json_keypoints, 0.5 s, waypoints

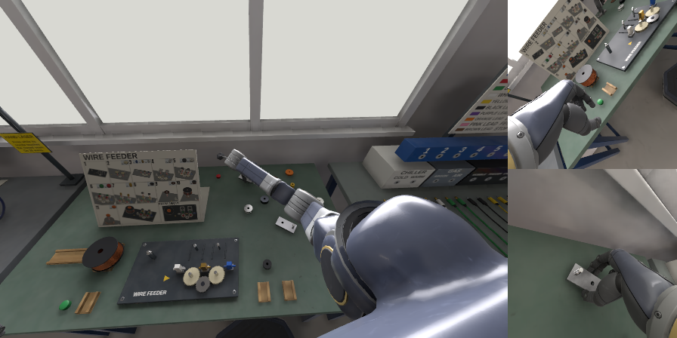R 636 -336 15, 0 0 -100, 50 -86 0, 37, tips 15 20 125, 24 72 126, 6 72 126, -10 40 66, -21 39 60. L 402 439 132, 0 0 -100, -62 78 0, 11, tips 14 -28 124, 15 -66 125, 6 -43 74, -10 -40 66, -21 -40 59. Base. Head -32 43. Camera 103 -42 647, 62 -38 -69, -52 -85 0
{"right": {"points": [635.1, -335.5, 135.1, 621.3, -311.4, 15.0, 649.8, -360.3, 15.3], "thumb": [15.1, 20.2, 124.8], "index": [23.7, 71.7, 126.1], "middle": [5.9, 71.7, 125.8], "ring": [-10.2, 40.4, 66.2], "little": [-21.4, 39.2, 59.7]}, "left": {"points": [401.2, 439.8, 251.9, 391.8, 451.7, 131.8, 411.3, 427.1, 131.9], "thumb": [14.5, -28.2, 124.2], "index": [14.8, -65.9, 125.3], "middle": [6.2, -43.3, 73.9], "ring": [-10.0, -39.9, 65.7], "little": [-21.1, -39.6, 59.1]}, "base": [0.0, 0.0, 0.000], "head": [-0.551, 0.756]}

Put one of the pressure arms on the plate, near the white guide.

{"right": {"points": [635.7, -335.3, 133.8, 625.2, -318.2, 13.9, 645.0, -352.3, 13.7], "thumb": [17.1, 49.6, 115.2], "index": [21.6, 56.2, 121.4], "middle": [6.1, 56.5, 120.0], "ring": [-10.1, 40.3, 61.4], "little": [-20.0, 39.3, 54.4]}, "left": {"points": [401.9, 439.4, 251.7, 392.4, 451.4, 131.7, 412.0, 426.7, 131.8], "thumb": [14.6, -28.0, 124.2], "index": [14.6, -65.6, 125.2], "middle": [5.7, -43.5, 73.6], "ring": [-10.0, -40.0, 65.1], "little": [-20.9, -39.6, 59.1]}}
